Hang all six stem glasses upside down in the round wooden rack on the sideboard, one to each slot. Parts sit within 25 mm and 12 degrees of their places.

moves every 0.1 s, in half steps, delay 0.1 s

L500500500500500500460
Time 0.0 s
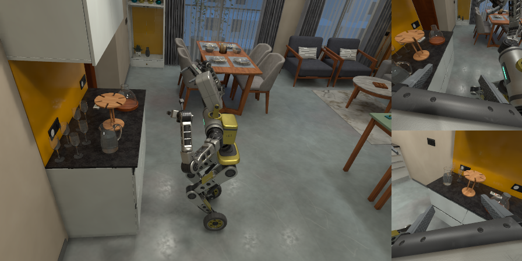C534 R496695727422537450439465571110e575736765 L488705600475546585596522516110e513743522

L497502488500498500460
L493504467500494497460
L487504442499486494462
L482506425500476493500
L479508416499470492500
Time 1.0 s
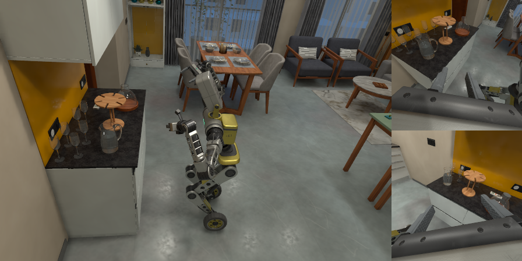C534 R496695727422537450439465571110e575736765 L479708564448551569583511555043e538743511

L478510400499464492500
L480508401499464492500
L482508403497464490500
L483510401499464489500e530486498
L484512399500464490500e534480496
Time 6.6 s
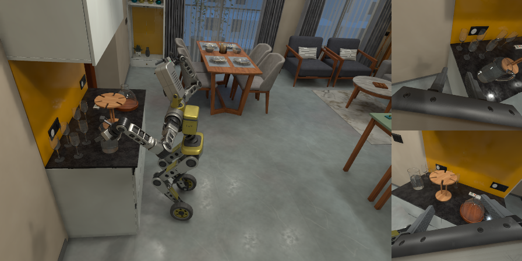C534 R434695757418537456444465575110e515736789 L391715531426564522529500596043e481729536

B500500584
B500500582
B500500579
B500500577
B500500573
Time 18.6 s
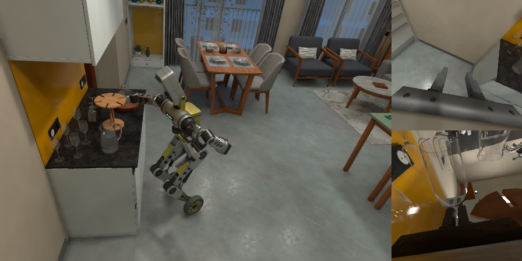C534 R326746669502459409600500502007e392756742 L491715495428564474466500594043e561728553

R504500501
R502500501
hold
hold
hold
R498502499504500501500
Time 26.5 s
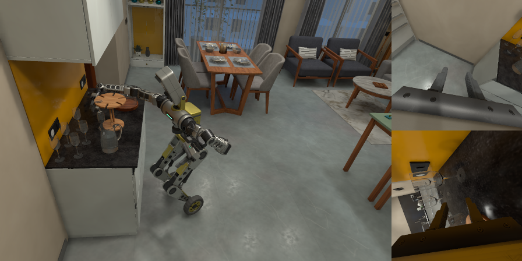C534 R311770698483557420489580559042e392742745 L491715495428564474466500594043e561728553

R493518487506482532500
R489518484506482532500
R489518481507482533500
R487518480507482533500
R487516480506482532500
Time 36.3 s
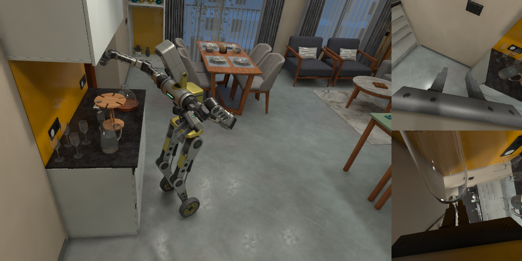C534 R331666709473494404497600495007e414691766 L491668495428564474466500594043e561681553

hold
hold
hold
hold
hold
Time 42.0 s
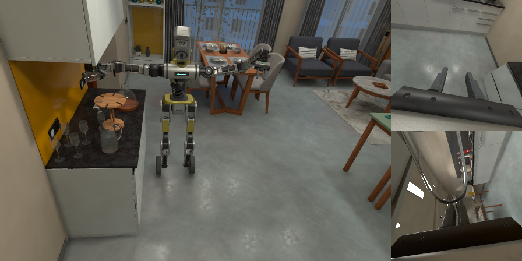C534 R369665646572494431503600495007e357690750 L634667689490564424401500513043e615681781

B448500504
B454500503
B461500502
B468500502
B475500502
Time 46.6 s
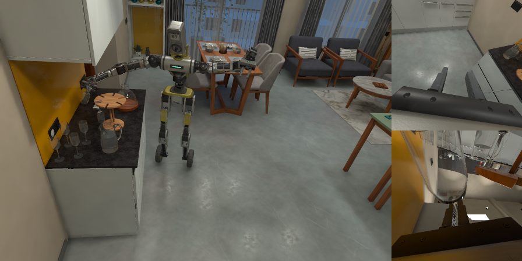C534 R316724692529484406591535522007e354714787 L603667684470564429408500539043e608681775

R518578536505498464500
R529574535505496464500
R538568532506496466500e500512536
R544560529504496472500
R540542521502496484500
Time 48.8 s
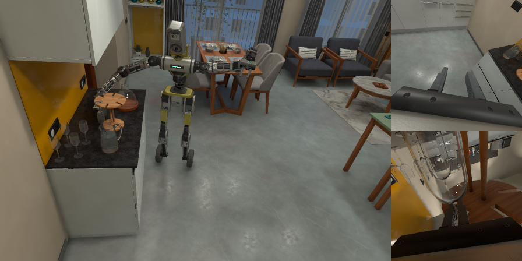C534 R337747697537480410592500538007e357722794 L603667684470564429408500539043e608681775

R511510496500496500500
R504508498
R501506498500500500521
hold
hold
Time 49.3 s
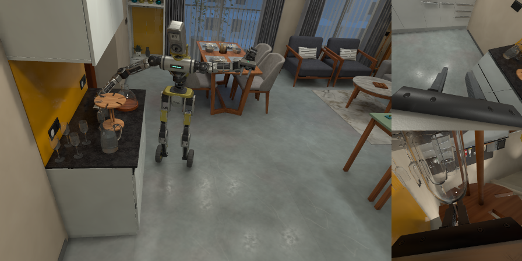C534 R339749696540479410591500540027e357724793 L603667684470564429408500539043e608681775

hold
hold
hold
hold
hold
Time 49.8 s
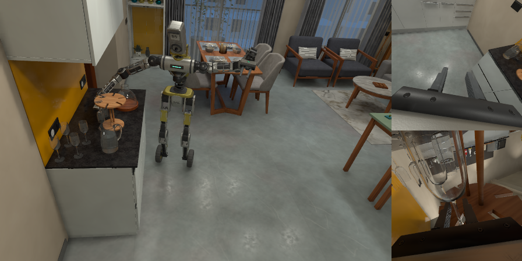C534 R339749696539479410591500540028e357724793 L603667684470564429408500539043e608681775

hold
hold
hold
hold
R494502511
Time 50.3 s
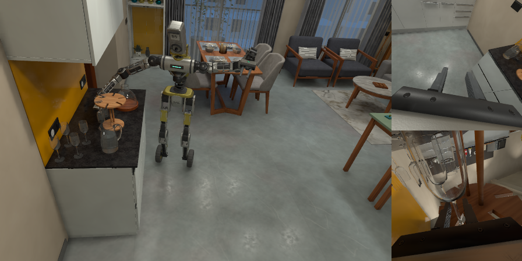C534 R339749696539479410591500540028e357724793 L603667684470564429408500539043e608681775

R490504523
R485508536
R481510544
R477508546500500503500
R475502546500502507500
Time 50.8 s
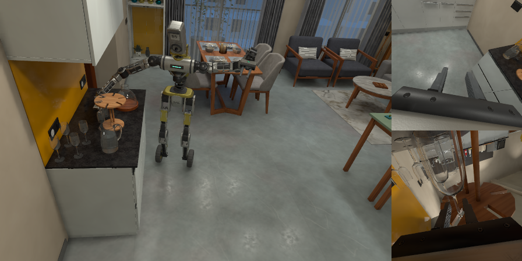C534 R335751704539480410592500540028e357723796 L603667684470564429408500539043e608681775

R471488538502504517500
R469474527505506526514
R471464518506508532500
R472460514504508534500
R471454508503508535500
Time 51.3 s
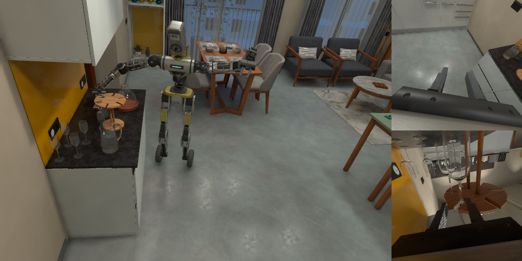C534 R327746712538490408592518536042e353711803 L603667684470564429408500539043e608681775

R473452502505508536500
R477448497505510536500
R481446495502510537500
R486448492500508536500
R493450487500508536500
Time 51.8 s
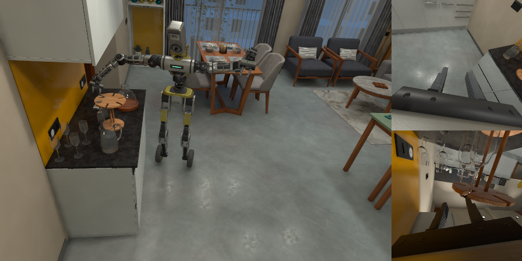C534 R321732712531505405583547529042e351691806 L603667684470564429408500539043e608681775

R501452483500510536500
R509450479500510536500
R513454477500510536500
R517456475500512536500
R522458474500512536500
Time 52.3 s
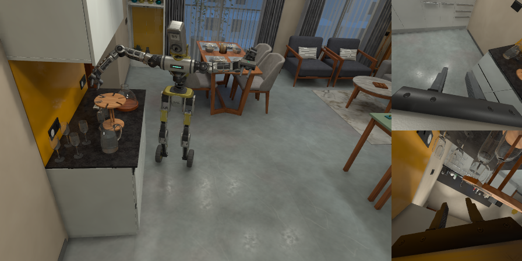C534 R323720707519513403566572523042e353674807 L603667684470564429408500539043e608681775

R527458475500512536500
R529458472500510536500
R530458470500510536500
R530460470500512536500
R532462469500512536500
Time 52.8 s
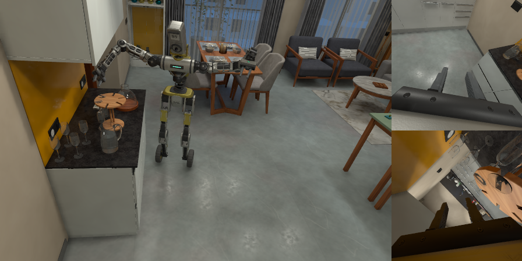C534 R330708699504517402541590517042e356668813 L603667684470564429408500539043e608681775

R530464465503512535500
R526466462503510535500
R524468463503508532500
R521472463502506530500
R514476465502504524500
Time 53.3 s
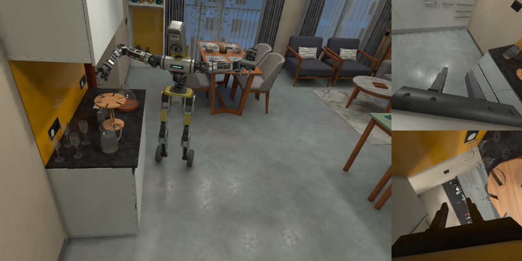C534 R338699690489518402513598516042e352683814 L603667684470564429408500539043e608681775

R505482474502504517500
R499490484
hold
hold
hold
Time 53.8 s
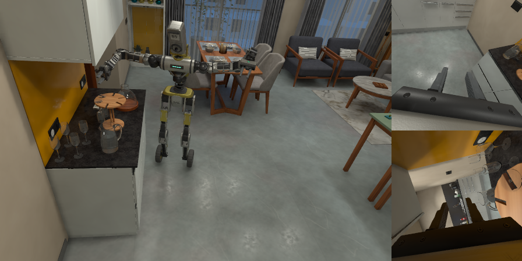C534 R339696685485517403503598517042e351687811 L603667684470564429408500539043e608681775

B500500501
B500500511
B500500528
R504500498 L503500502 B500500545
B500500556
R504500498 B500500560
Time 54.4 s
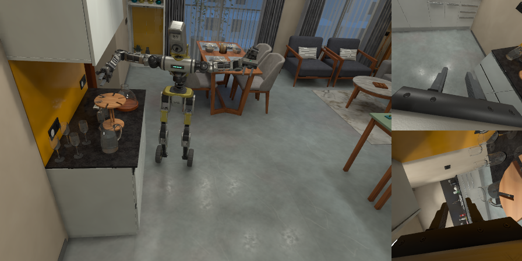C534 R351696672495517402502598517042e351687795 L614667696477564427405500530043e611681789

B500500555
B500500543
R497500500 B500500524
R496500502 L498500499
R495500504 L497500498
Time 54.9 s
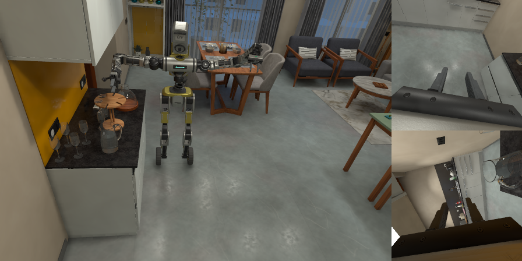C534 R373696654510517402499598517042e354687778 L629667718488564424401500515043e611681806

hold
R500500500
hold
hold
hold
B501500500
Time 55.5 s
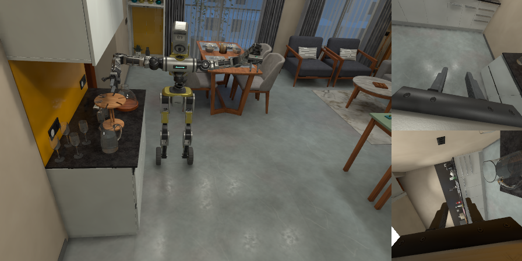C534 R372696654509517402499598517042e353687779 L628667717488564424401500515043e611681806

B504500500
B510500500
B515500500
B521500500
B526500500
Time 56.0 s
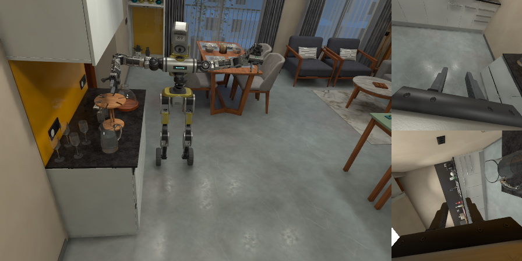C534 R372696649509517402499598517042e354687773 L629667711488564424401500515043e612681800

B530500500
B535500500
B540500500
B544500500
B548500500
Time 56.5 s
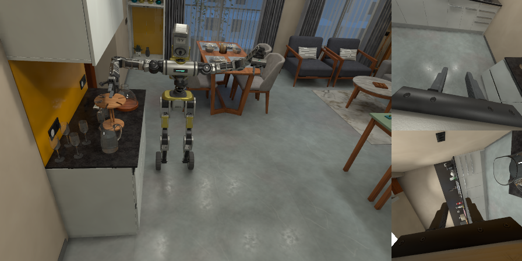C534 R374696629509517402499598517042e356687754 L631667692488564424401500515043e614681781

B552500500
B556500500
B559500500
B562500500
B565500500
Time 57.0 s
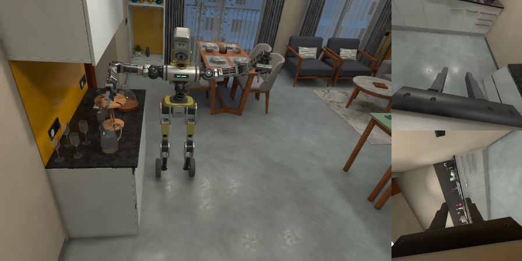C534 R378696599509517402499598517042e359687724 L634667662488564424401500515043e617681751

B568500500
B570500500
B572500500
B573500500
B575500500
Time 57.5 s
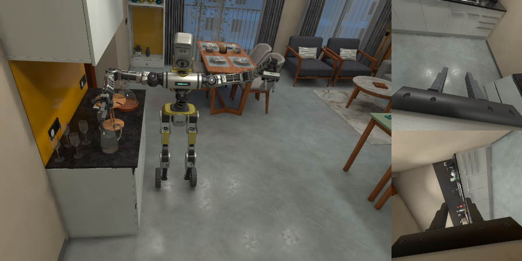C534 R381696562509517402499598517042e363687686 L638667624488564424401500515043e621681713

B576500500
B576500500
B576500500
B576500500
B575500500
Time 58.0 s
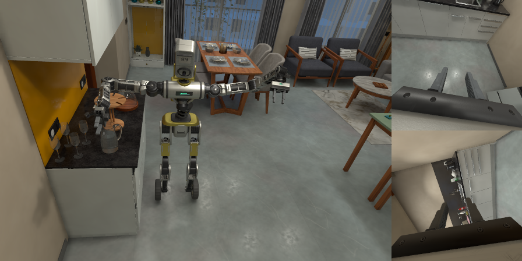C534 R386696521509517402499598517042e367687646 L642667584488564424401500515043e625681673

B574500500
B573500500
B572500500
B570500500
B567500500
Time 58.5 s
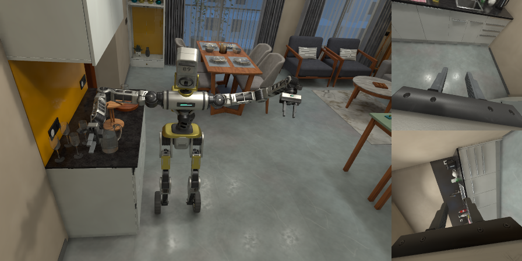C534 R390696482509517402499598517042e371687607 L646667545488564424401500515043e629681634

B564500500
B562500500
B559500500
B555500500
B550500500
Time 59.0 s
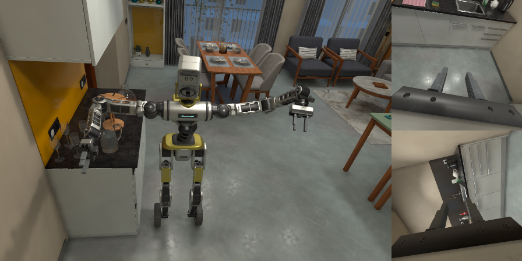C534 R393696450509518402499598517042e375687575 L650667512488564424401500515043e633681602

B547500500
B543500500
B538500500
B533500500
B529500500
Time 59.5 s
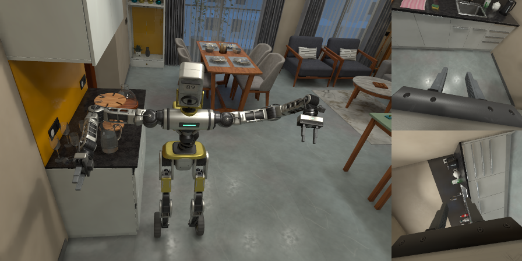C534 R395696428509517402499598517042e377687553 L652667491488564424401500515043e635681580

B524500500
B519500500
B514500500
B508500500
hold
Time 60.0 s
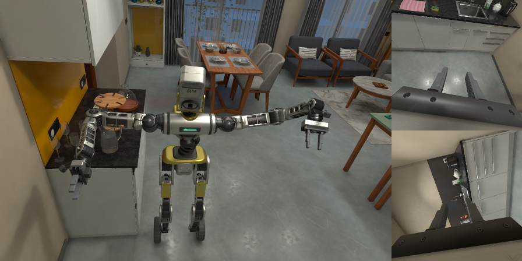C534 R396696419509517402499598517042e378687544 L653667481488564424401500515043e636681571

B500500495
B500500487
B501500477
R497502500 L498500496 B501500467
B500500458
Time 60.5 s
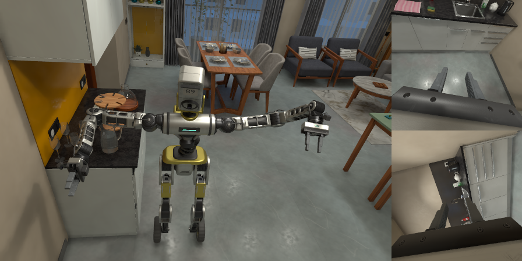C534 R387696426503517402500598517042e377687552 L647667472483564425402500521043e636681562

B500500450
R499500502 B500500442
L498500499 B500500435
B500500430
R499500502 L498500499 B500500425
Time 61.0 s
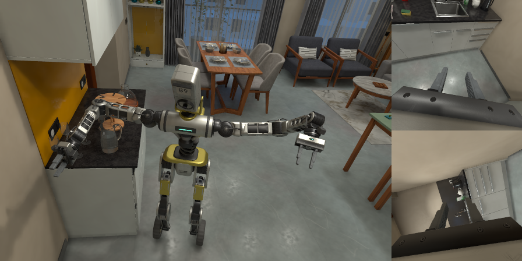C534 R359696456482517403504598517042e376686581 L623667444467564431409500542043e631681534

B500500421
B500500419
B500500418
B500500418
B500500418
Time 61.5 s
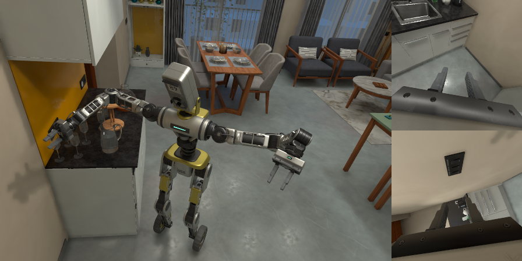C534 R332696505454517413509598515042e386686619 L580667414448564443426500567043e616680499

B500500421
B500500424
B500500429
B500500435
B500500442
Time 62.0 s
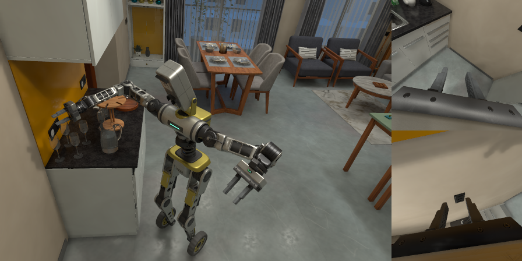C534 R321696555432517429512598512042e405686649 L536667400435564460447500585043e593680472

B500500449
L502500501 B500500457
R500500497 L503500500 B500500466
L503500500 B500500475
R500498497 B500500484
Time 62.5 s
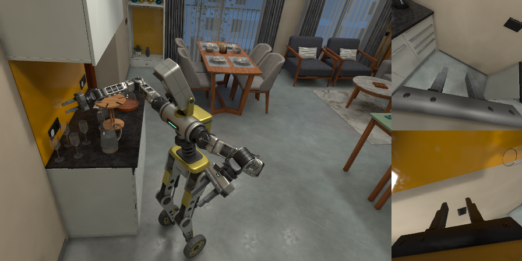C534 R321696582422517440514598510042e418686664 L511667398430564470460500592043e577681460

R500498497 L503500500
hold
hold
L500500500
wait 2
R504500501
